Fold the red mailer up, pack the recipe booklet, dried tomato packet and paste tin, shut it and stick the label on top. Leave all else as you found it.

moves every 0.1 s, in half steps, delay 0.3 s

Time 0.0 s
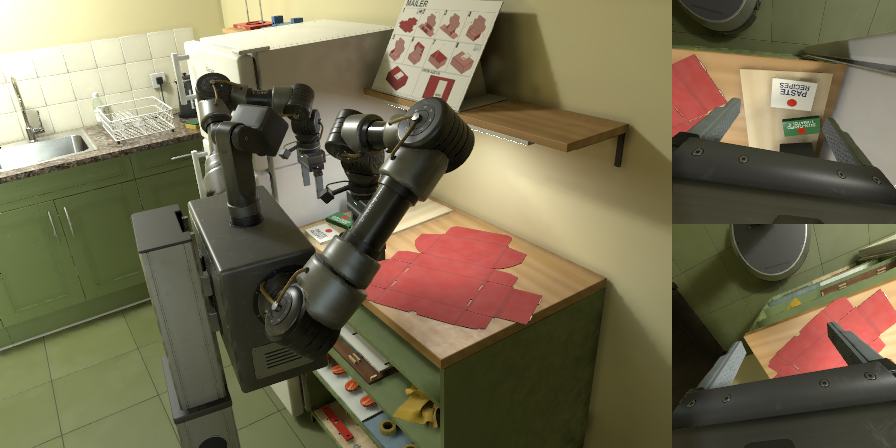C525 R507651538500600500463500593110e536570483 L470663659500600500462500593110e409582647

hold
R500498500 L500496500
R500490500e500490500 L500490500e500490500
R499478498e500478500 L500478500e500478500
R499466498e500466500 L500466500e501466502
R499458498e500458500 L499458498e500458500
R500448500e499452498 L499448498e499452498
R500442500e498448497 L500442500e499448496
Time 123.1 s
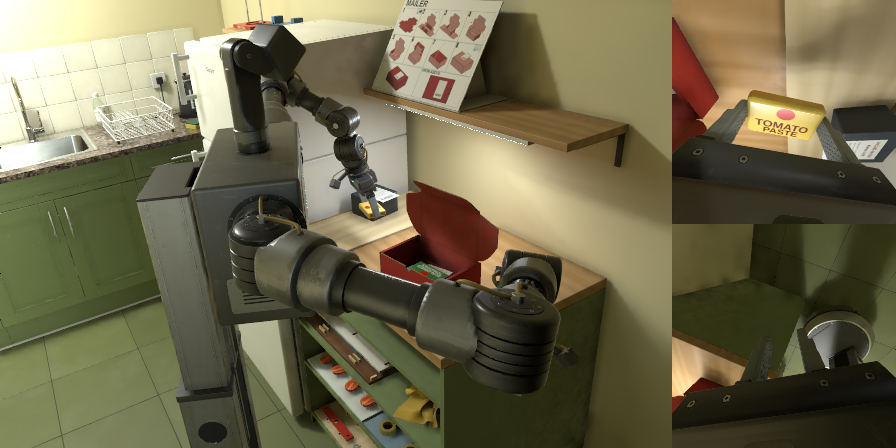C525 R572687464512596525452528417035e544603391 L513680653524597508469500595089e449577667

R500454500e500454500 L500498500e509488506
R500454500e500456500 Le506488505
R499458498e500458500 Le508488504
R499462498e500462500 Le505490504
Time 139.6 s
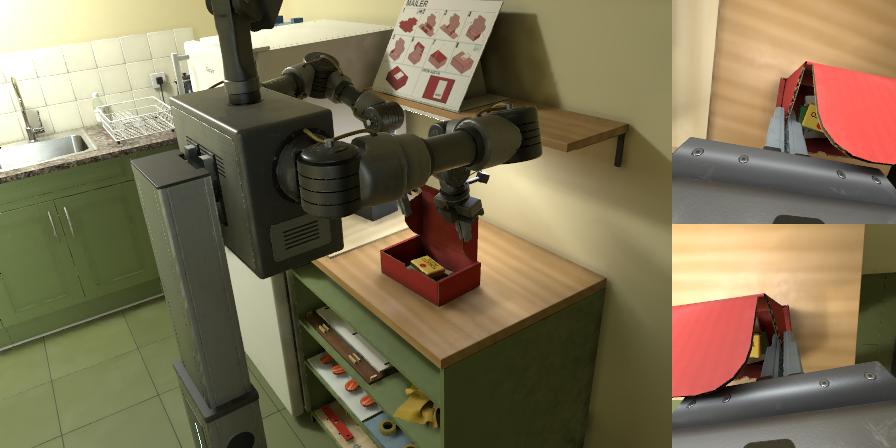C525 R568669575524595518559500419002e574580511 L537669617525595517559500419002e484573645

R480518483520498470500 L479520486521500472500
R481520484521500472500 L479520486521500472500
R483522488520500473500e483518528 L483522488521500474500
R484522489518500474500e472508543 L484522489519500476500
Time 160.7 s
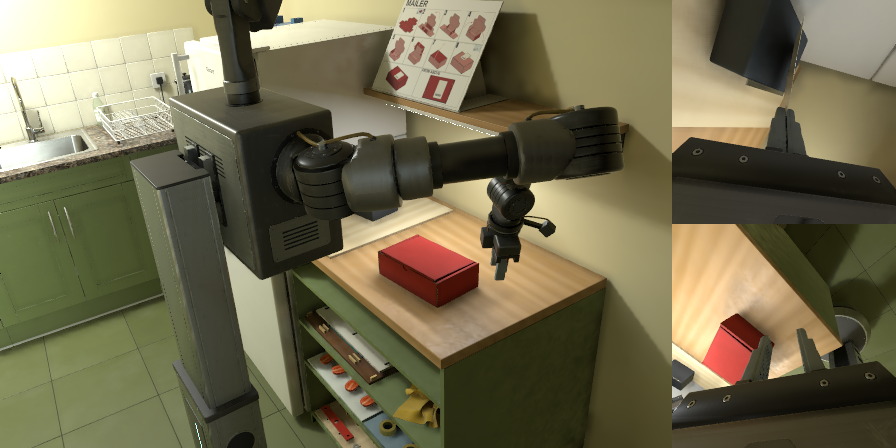C525 R577667529499596528496528404034e587570456 L525674687544556571529417547000e434608662

L499500498
hold
L499502498
hold
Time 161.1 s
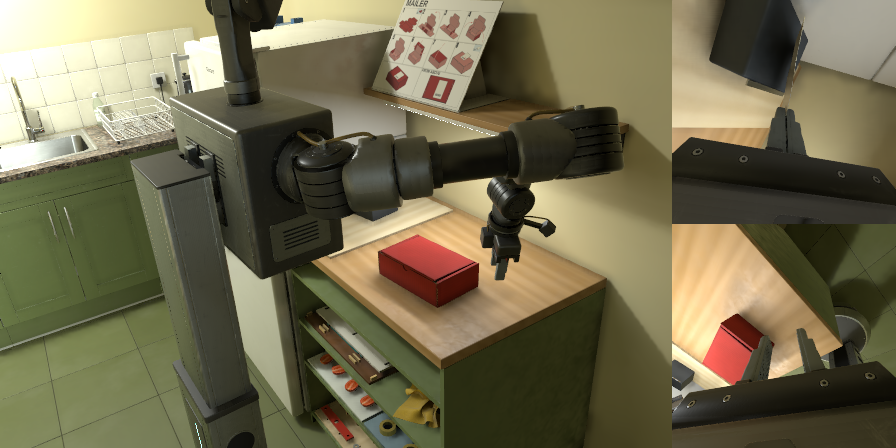C525 R577667529499596528496528404034e587570456 L525674687544556571529417547000e434608662

hold
hold
R491508542504484499494 L516490458
R482514583510468497487 L532480413
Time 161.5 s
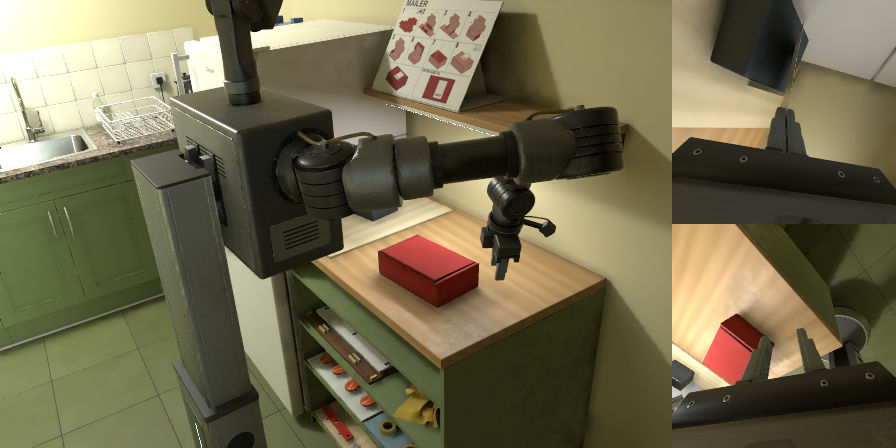C525 R577667529499596528496528404034e587570456 L525675687544556571529417547000e434608662

R476520611512458496500 L545476384
R475520614512458496492e496520591 L545478384500504500500e550564463
R474518612512458496500e492518593 L544482382500522500500e544518485
R471518612514458495495e487520592 L540486380500544500500e541448512
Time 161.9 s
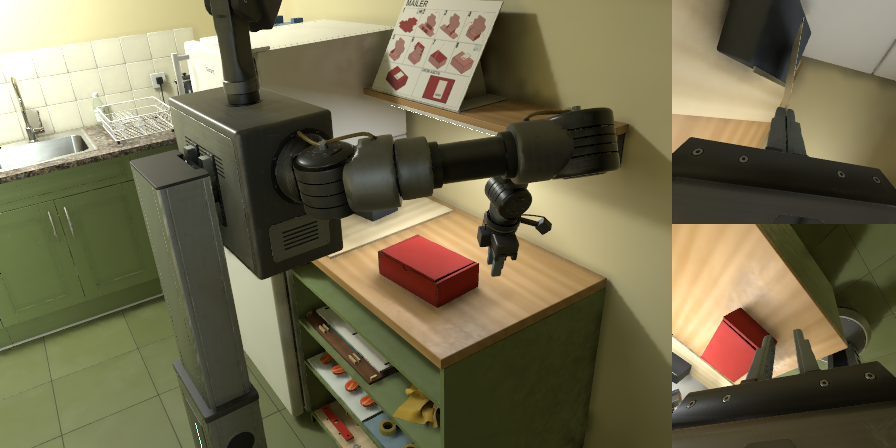C525 R575668539496595531509532406021e587573466 L529672677544556570529417547000e439614659

R473516608514458495500 L535492384500560500500e532406529
R475516604512462496494 L529496388500566500500e528402527
R480514593510466497500 L528498387500570500500
R482512576509472496500 L529496386500574500500
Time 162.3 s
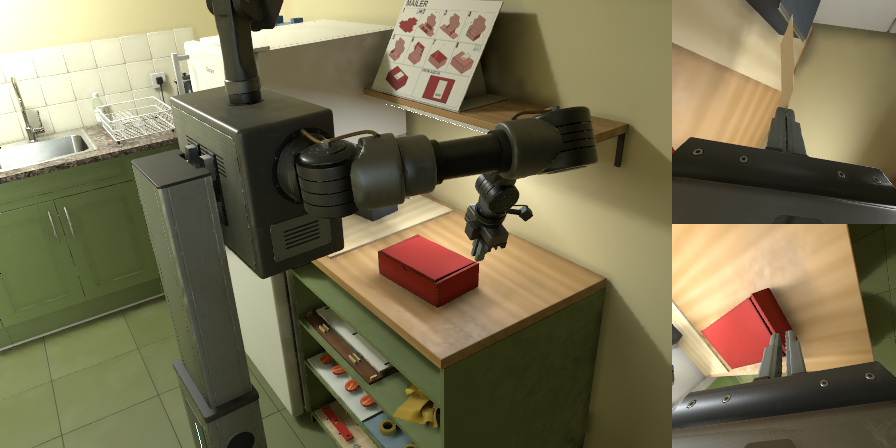C525 R570672560489592536536538415006e585577484 L537669654556556561537417541000e447609659

R489508548506482498500 L528496381500576500500
R496504521503492498500 L523494378500576500500
L506496375500578500500e504486502
L484500375499580498500e498484504
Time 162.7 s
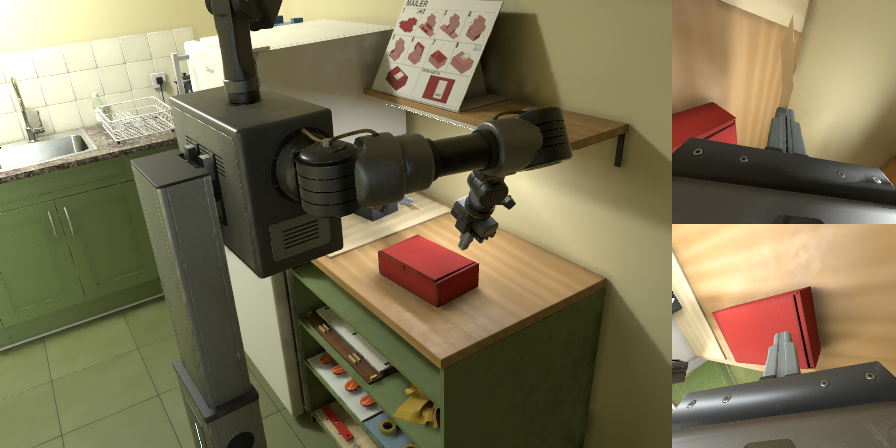C525 R566675577483590539554542427000e581580497 L543669632577556530552417520000e450599661

L470502377499580498500e498484504
L464502379499580498500e496500501
L468502394500572500500e502504499
L471502412498560501500e512500496
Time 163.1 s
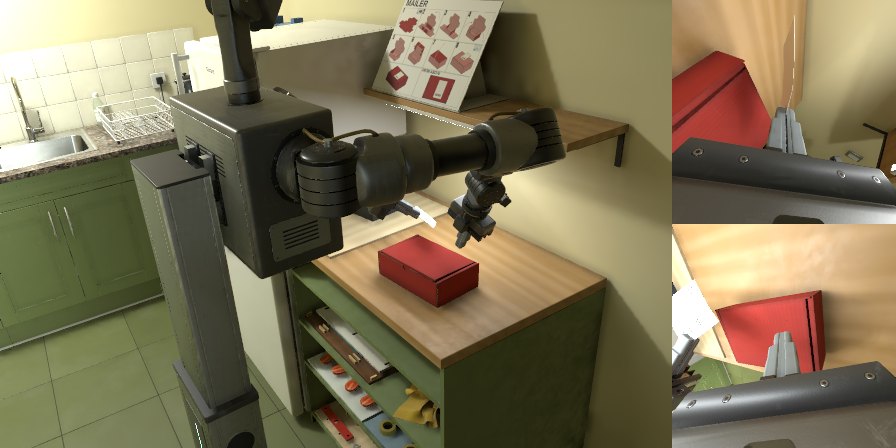C525 R566675578482590539556542428000e581580497 L543669609582556490556417492000e451597661

L484500445498538501500e516496495
L492500473e509496498
L498500494e501496502
hold
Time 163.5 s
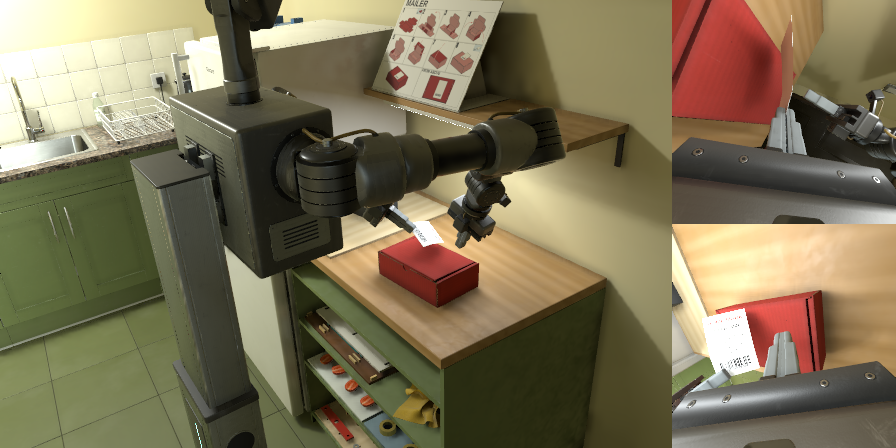C525 R566675579483590539556542428000e581580497 L537669590570556456547417470000e453597661

hold
hold
hold
R500500497 L503500500
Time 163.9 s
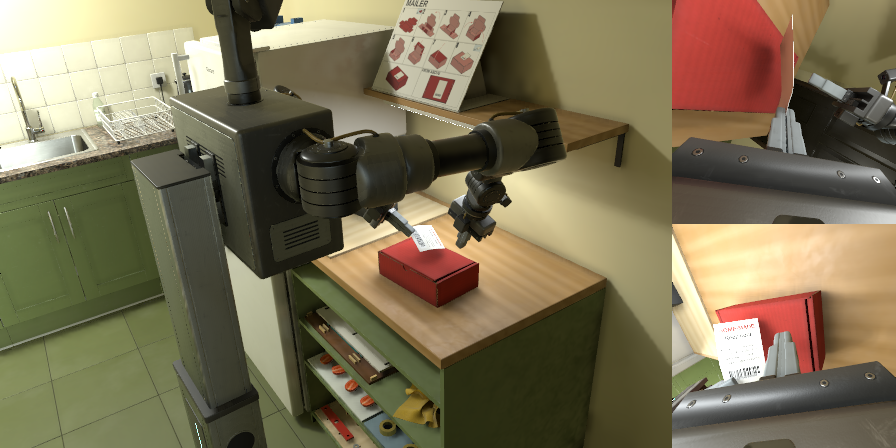C525 R566675579483590539555542428000e581581497 L537669588568556453546417468000e453597661

hold
hold
hold
R498506527 L500526500
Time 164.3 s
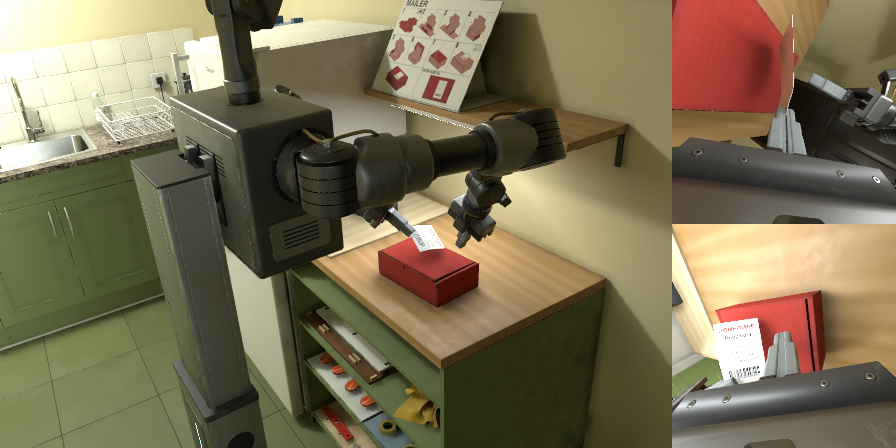C525 R566675578483590539555542428000e581580497 L537669588568556453546417468000e453597661

R494514555 L500554500
R482522566 L495568504
R473524558 L492558509
R464524555 L487548510
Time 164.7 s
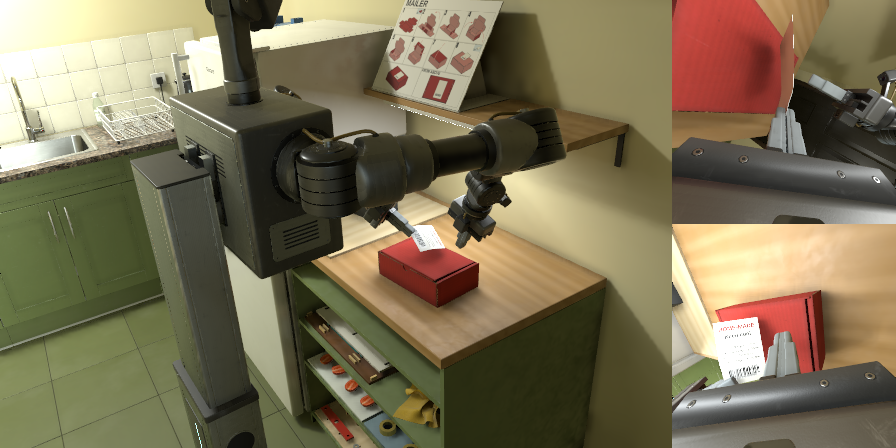C525 R566676581483590540555542428000e579582501 L537672588568556453546417468000e453600660

R456526558 L486540508e494522495
R460532553 L486532508e495514496
R468538544 L489522506
R482538526 L494512505
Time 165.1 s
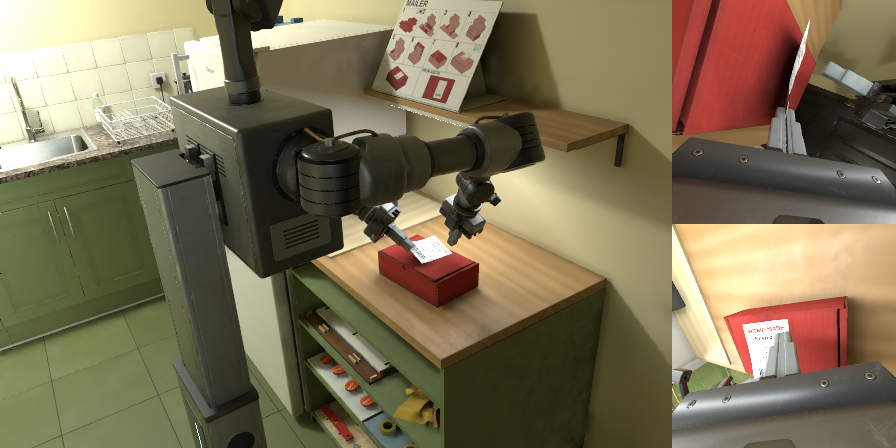C525 R561681593482590539555542428000e573587512 L536683590568556453546417468000e452607658

R493532510
R500522500 L498502501
R502516499 L498502501501500502513
L498498501
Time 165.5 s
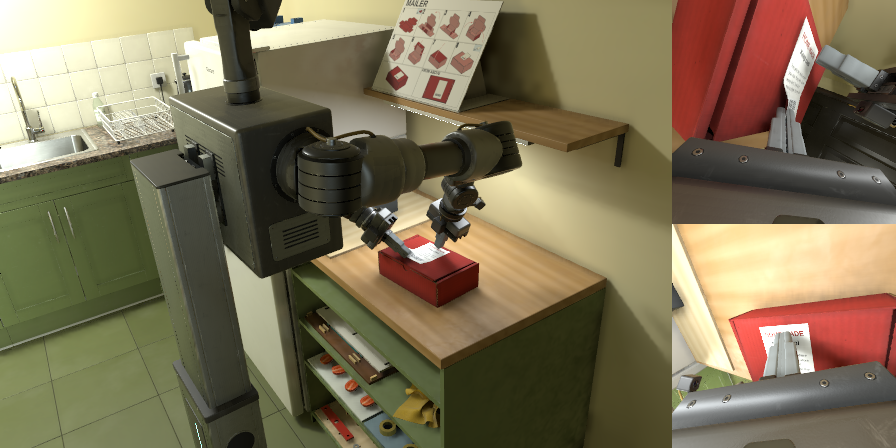C525 R555687600482590539555542428000e568593518 L534686591568556453546417468000e452608658

L498496501500500500500
hold
L494504505
L486502511
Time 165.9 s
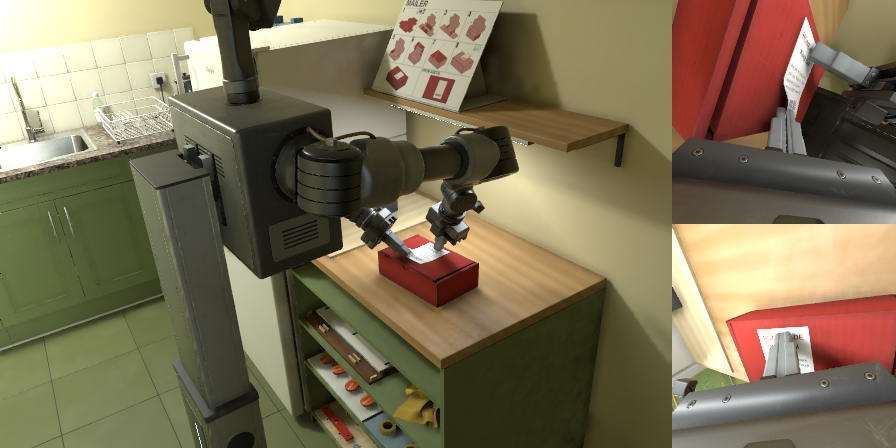C525 R555688600482590540555543429000e567594519 L534686590568556453546417468007e452607658

L473500518
L460498527e455492516
L457494532e440496517
L469492526e452496513
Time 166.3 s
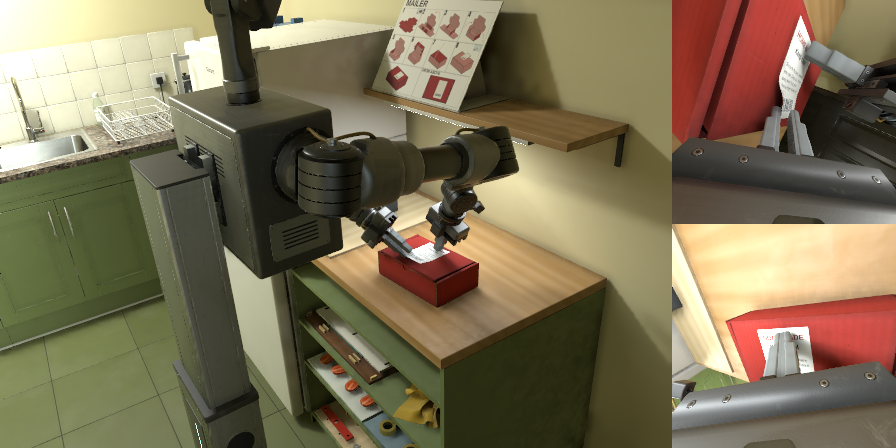C525 R555688600482590540555543429000e567594519 L533685591569555453545417468012e450607659

hold
hold
L503502500
hold
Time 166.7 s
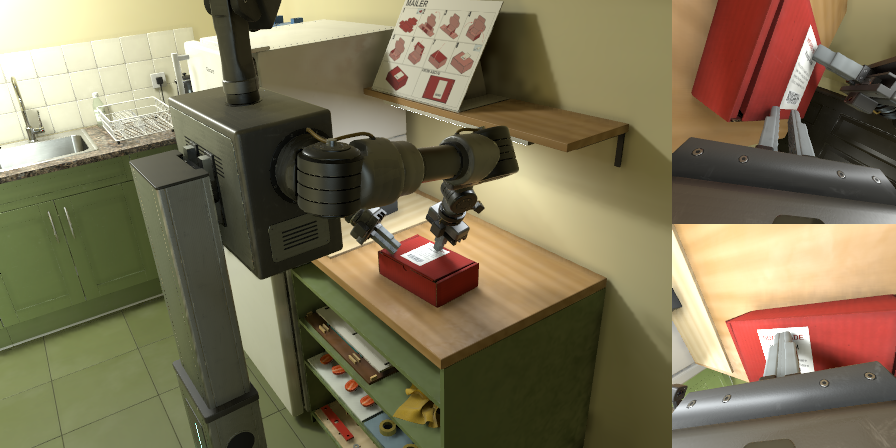C525 R555688600482590540555542428000e568594518 L526684596568556453546417468013e441606661

hold
hold
L502502506
hold
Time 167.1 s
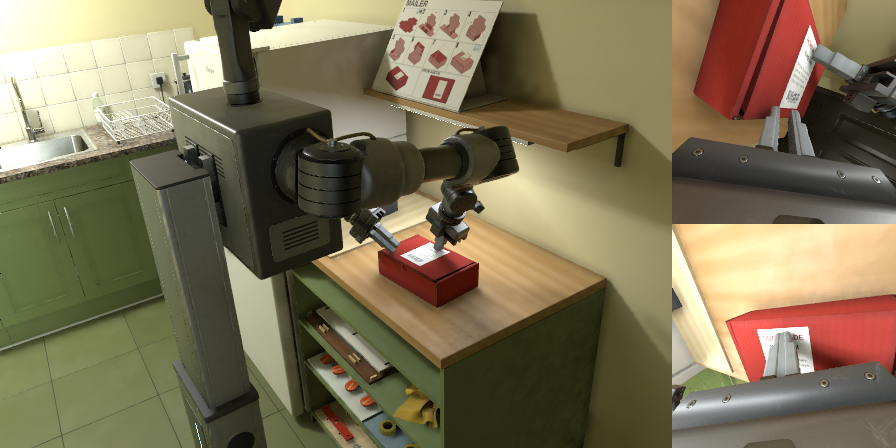C525 R555688600482590540555543428000e567594519 L526684596568556453546417468013e441606661

hold
hold
R506480485500500500510 L513488500510506510500
R510450467500500500525 L524476499521510522500
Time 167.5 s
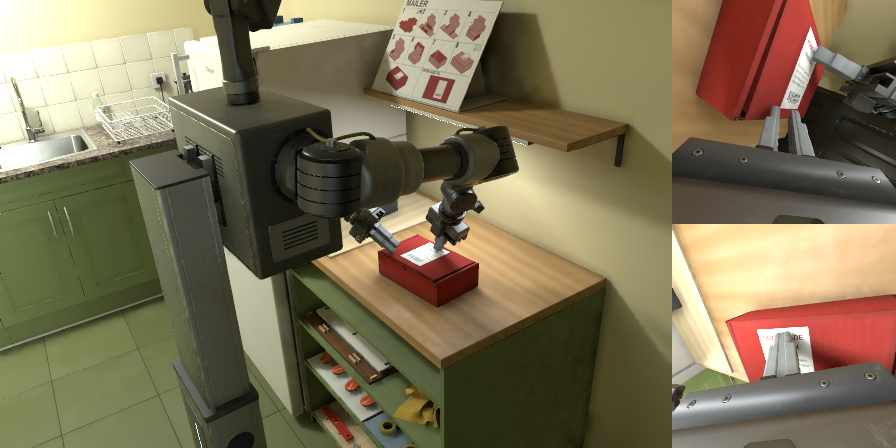C525 R555688600482590540555543428000e567594519 L526684596568556453546417468013e441606661

R523438438500500500500e549438438 L542482499535516536500
R530450410500500500536 L545504496545520546500
R536464391 L549516498551522552500
R536468391500500500525 L551520502552522553500
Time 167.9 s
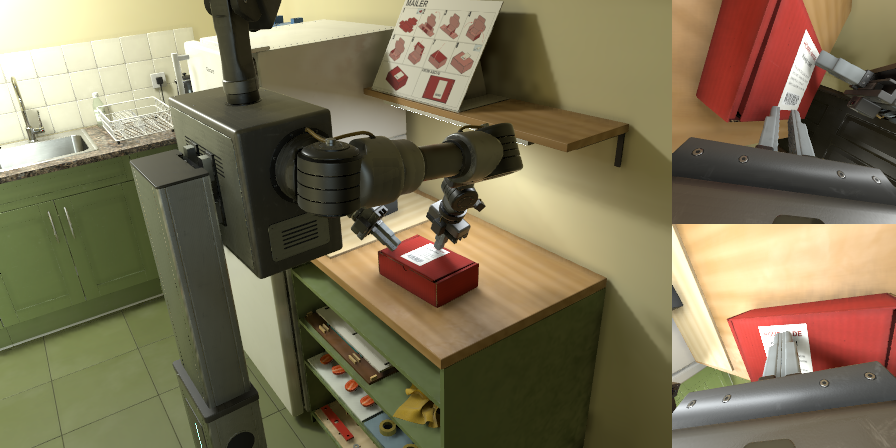C525 R557681595483590540555542428020e573587512 L530682597558569456553427456013e451597661

R535468394 L551522504552522553500
R533468398498498501514 L549520506551522552500e664462359
R528472411 L541516502545518544500e630484363
R522478429 L533514498536514535500
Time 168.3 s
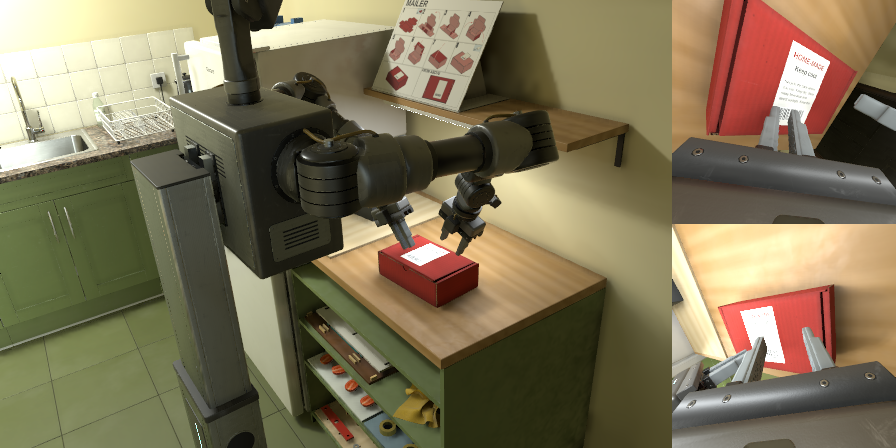C525 R563676577483590540555542428060e582580493 L538685596530592474562460433013e484583645

R510488457 L517522500523508520500
L506530501510504510500
L498524504
R499500506 L498520504
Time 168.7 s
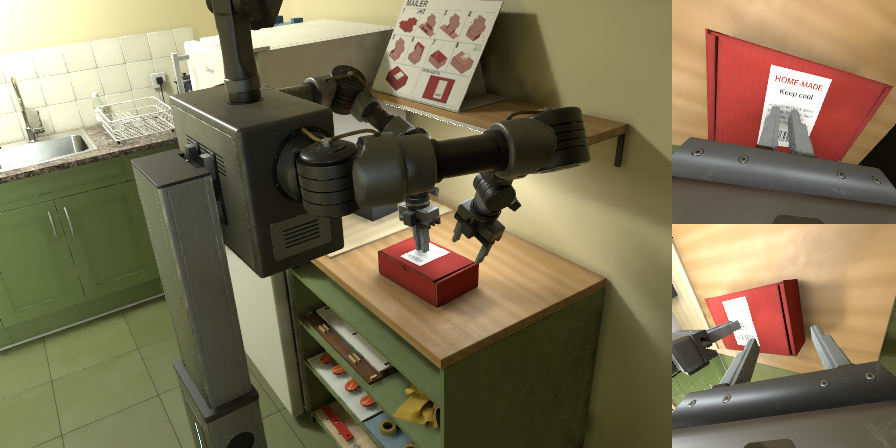C525 R568671561482590540556542429070e586576479 L546688597502600498560497420013e503582623

L498508504
L492498499
L463496478
L436498455
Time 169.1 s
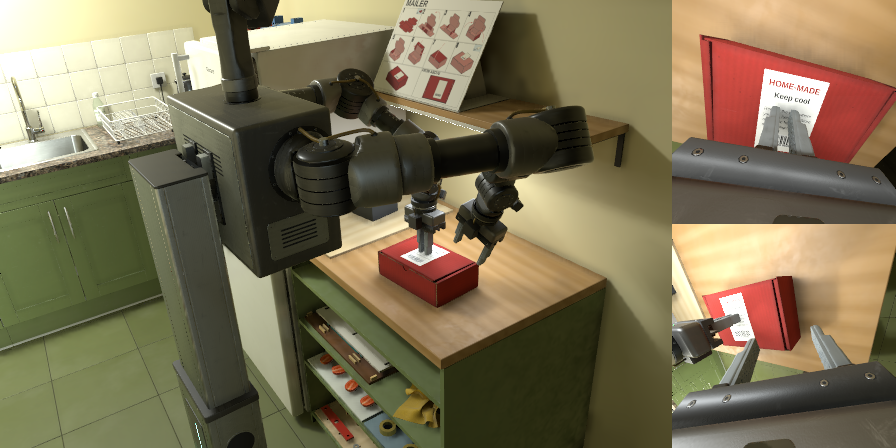C525 R567670560482590539556542429070e586576479 L546689596500600500559500419013e504582622

L440510457
L469522478
L494524495
L503512500
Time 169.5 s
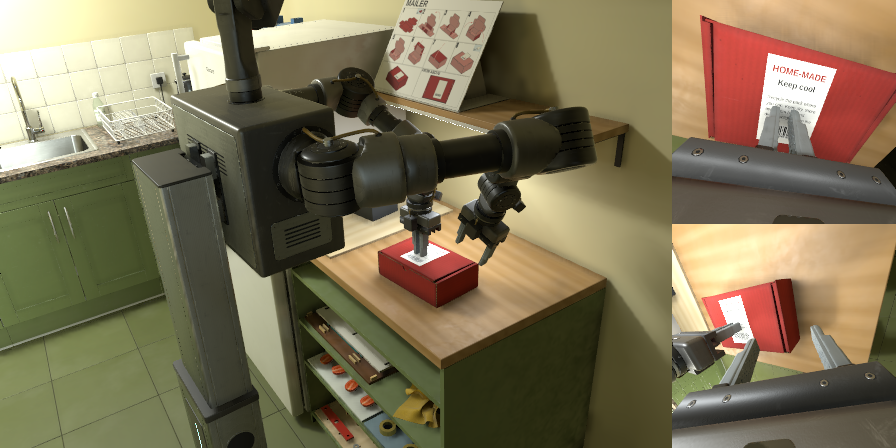C525 R568670560482590539556542428070e586575479 L539688591500600500559500419013e503582624

L503504500500500500500
hold
L501502502
hold
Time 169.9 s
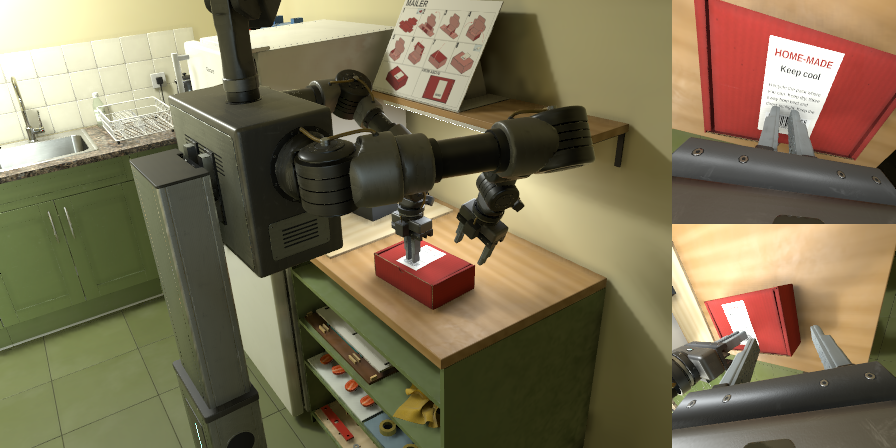C525 R568670560482590539556542428070e586575479 L537690590500600500559500419013e503583624

hold
L496492495500500500531
R501500502 L494484492498498501500
R501500502 L494486492
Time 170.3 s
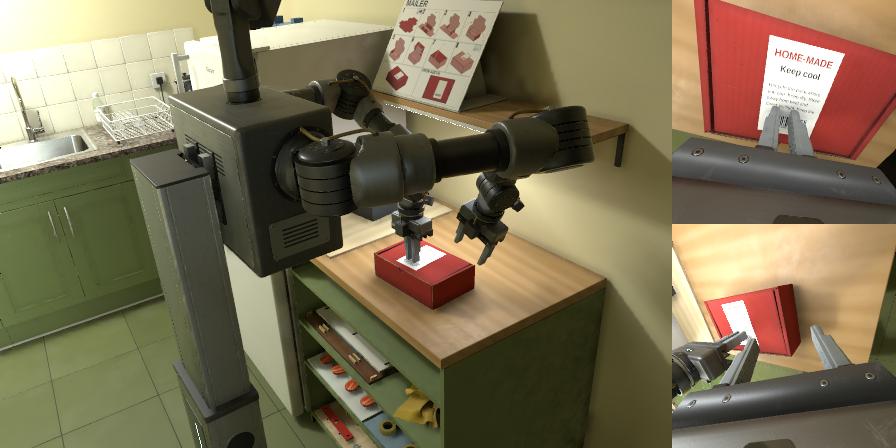C525 R568670560482590539556542428070e586575479 L537690590500600500559500419013e502583624

R500500500 L498498497
L499516498
L500526500
L500522500
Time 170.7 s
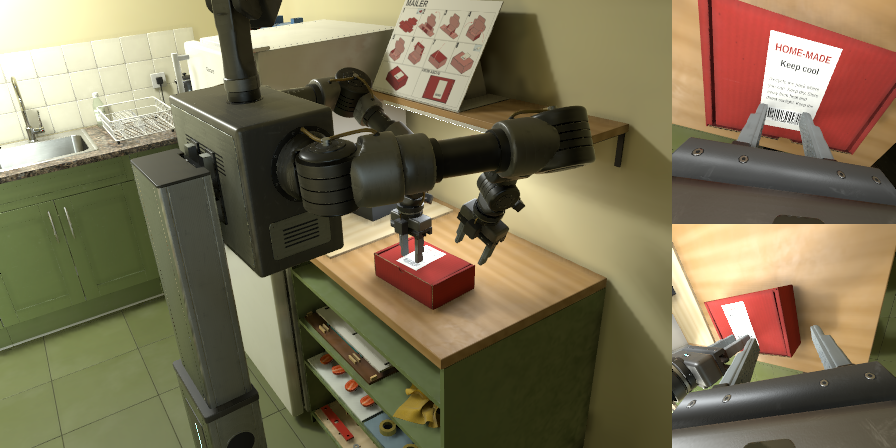C525 R568670560482590539556542428070e586575479 L536688589500600500560500420044e502582625

L500512500
L500500500
L500490500
L500488500
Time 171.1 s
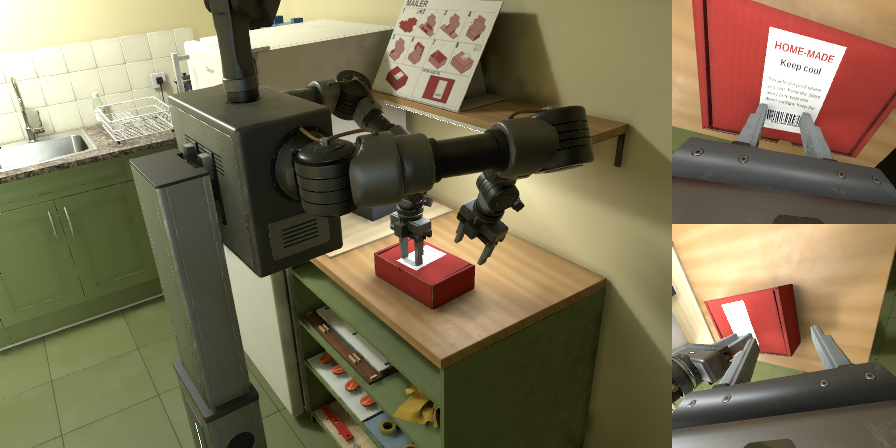C525 R568670560482590539556542428070e586576479 L536690589501600500560500420044e503583624

hold
hold
hold
L500498500
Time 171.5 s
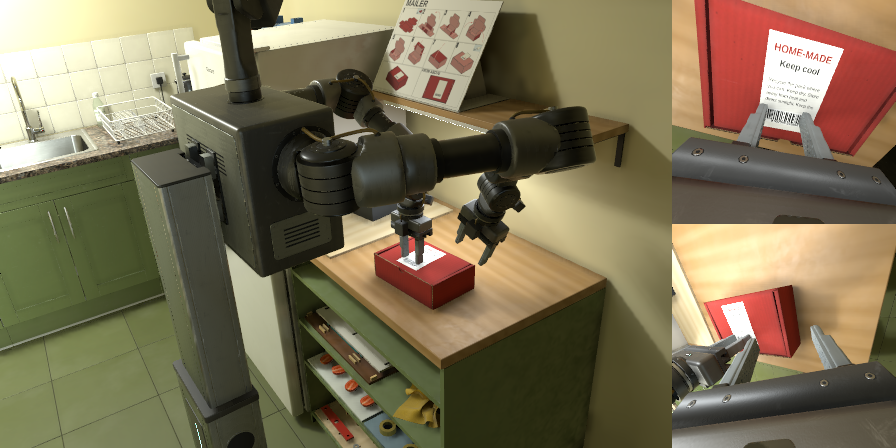C525 R568670560482590539556542428070e586576479 L536689589500600500560500420044e502582625

L516498511
L538498527
L544506532
L526520521
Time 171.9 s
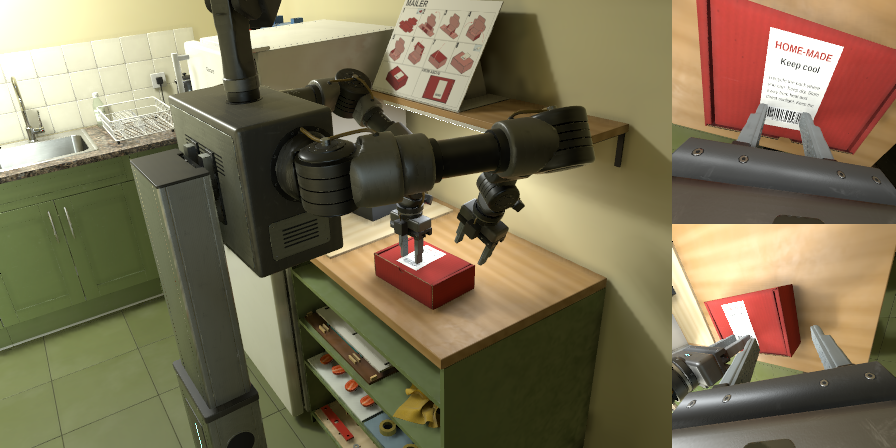C525 R568670560482590539556542428070e586576479 L536688589500600500560500420044e502582625

L508524507
hold
L500508500
L500494500
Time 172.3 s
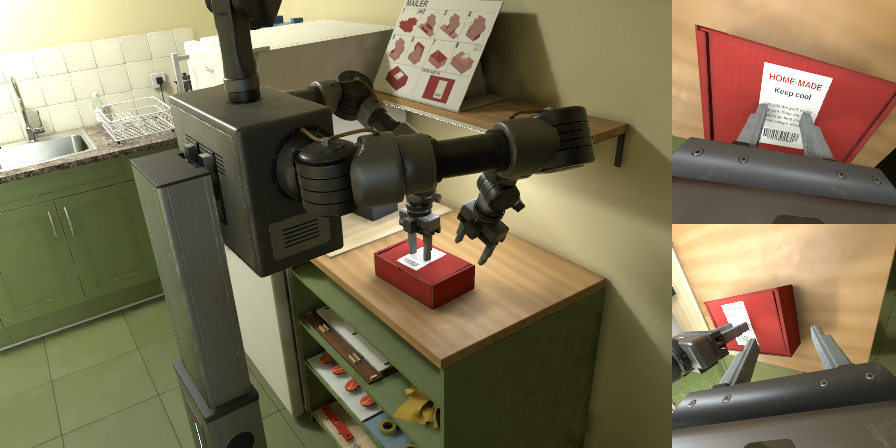C525 R568670560482590539556542428070e586575479 L542690593500600500560500420044e503584623

L512488509
L535488526
L540498530
L526516518
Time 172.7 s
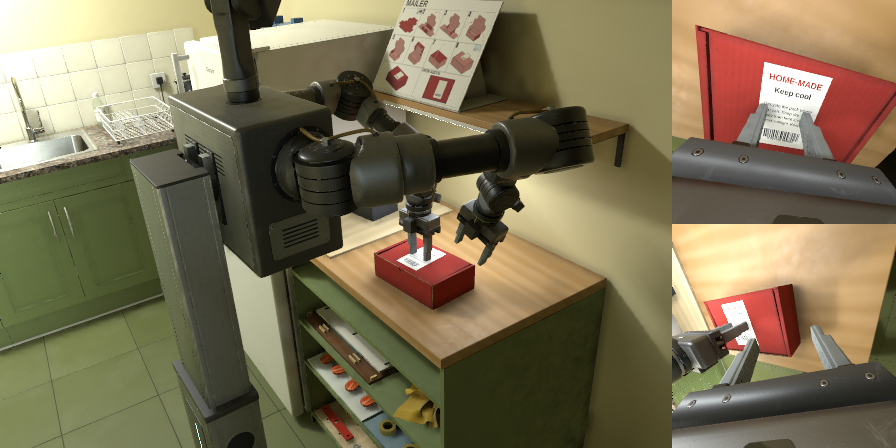C525 R568671560482590539556542428070e586576479 L543689594500600500560500420044e503583623

L508522507
L501518502
L498508501
L498496501
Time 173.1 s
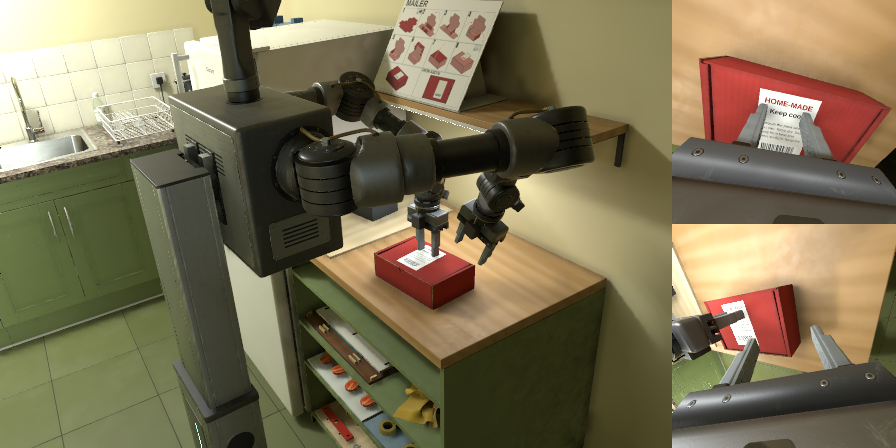C525 R568670560482590539556542428070e586575479 L548690598500600500560500420044e504584621

L513488510
L536488528
L541498532
L524516519
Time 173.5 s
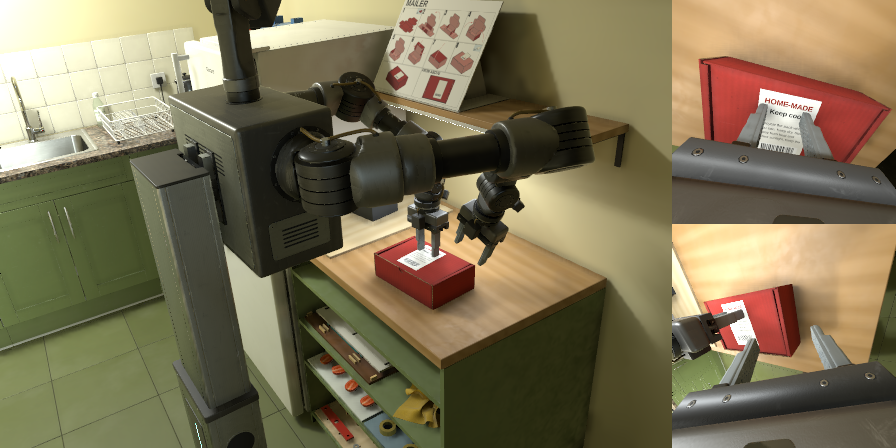C525 R568671560482590539556542428070e586576479 L549689598500600500560500420044e504584622

L508522504
L501516502
L501508502e504496495
L501496502e502484499
